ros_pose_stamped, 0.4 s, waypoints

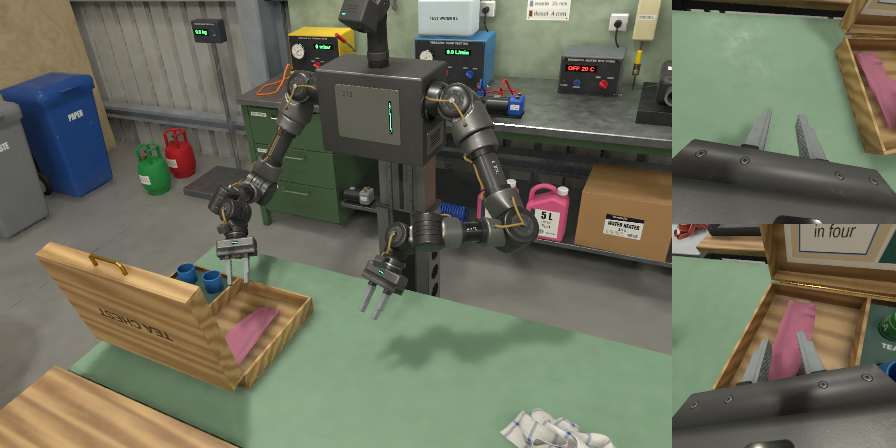R 608 -179 166, 63 45 -64, 57 -82 -1, 36. L 545 213 153, 65 -17 -74, -25 -97 1, 34. Base. Camera 1475 805 1102, -69 -50 -52, -53 84 -9
right_pose: {position: {x: 0.6084, y: -0.1787, z: 0.1661}, orientation: {x: -0.864, y: -0.266, z: -0.406, w: 0.133}}
right_gripper: {position: 0.0361}
left_pose: {position: {x: 0.5449, y: 0.2132, z: 0.1525}, orientation: {x: 0.926, y: -0.117, z: 0.354, w: 0.048}}
left_gripper: {position: 0.0344}
base: {forward: 0.0000, left: 0.0000, turn_left: 0.000}

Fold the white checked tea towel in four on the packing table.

right_pose: {position: {x: 0.5494, y: -0.1815, z: 0.1845}, orientation: {x: -0.836, y: -0.292, z: -0.436, w: 0.158}}
left_pose: {position: {x: 0.5763, y: 0.3614, z: 0.1219}, orientation: {x: 0.947, y: -0.018, z: 0.321, w: 0.015}}
